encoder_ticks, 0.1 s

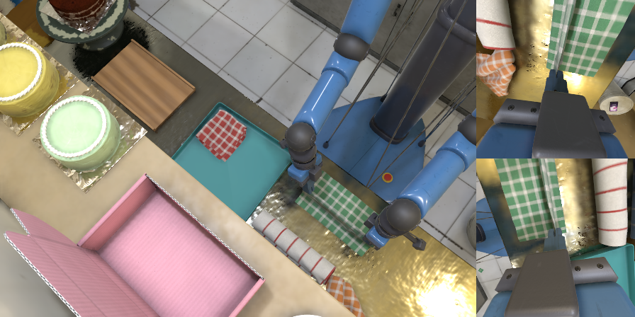R joints -13 13 86 19 -86 -78, 539 -31 907, 15 37 -92, 99 1 16, 2. L joints -3 11 92 0 -93 -87, 536 193 904, 16 0 -99, -99 0 -16, 2. Torso joints 776. Base. Camera 864 76 2078, -20 -26 -94, -68 73 -5
1895,2199,3030,2267,1073,1163,2,2015,2169,3096,2046,986,1059,2,776,0,0,2048

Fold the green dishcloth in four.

1904,2248,2982,2272,1051,1163,2,2016,2219,3049,2045,966,1058,2,776,0,0,2048
